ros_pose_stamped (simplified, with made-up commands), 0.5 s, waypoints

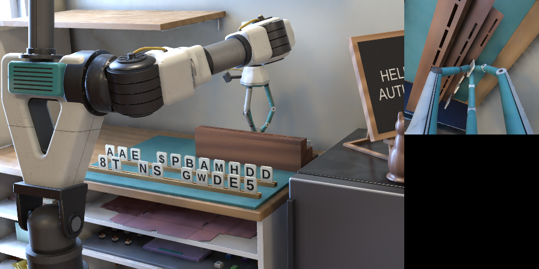R 751 -166 79, 0 -1 -100, 100 -10 0, 0, tips 0 -9 198, 4 3 198, -4 3 199. Base. Camera -1032 -938 615, 85 46 -27, 46 -89 -5
pose: {position: {x: 0.7507, y: -0.1660, z: 0.0790}, orientation: {x: 0.741, y: 0.672, z: -0.002, w: 0.004}}
gripper: {position: 0.0000}
thumb: {thumb_x: 0.0000, thumb_y: -0.0092, thumb_z: 0.1981}
index: {index_x: 0.0040, index_y: 0.0025, index_z: 0.1984}
middle: {middle_x: -0.0040, middle_y: 0.0026, middle_z: 0.1985}
base: {forward: 0.0000, left: 0.0000, turn_left: 0.000}

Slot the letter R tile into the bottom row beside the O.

pose: {position: {x: 0.7488, y: -0.1697, z: 0.0608}, orientation: {x: 0.744, y: 0.668, z: -0.003, w: 0.012}}
gripper: {position: 0.0131}
thumb: {thumb_x: 0.0000, thumb_y: 0.0043, thumb_z: 0.1934}
index: {index_x: -0.0137, index_y: -0.0080, index_z: 0.1900}
middle: {middle_x: 0.0154, middle_y: -0.0088, middle_z: 0.1891}
base: {forward: 0.0000, left: 0.0001, turn_left: 0.000}
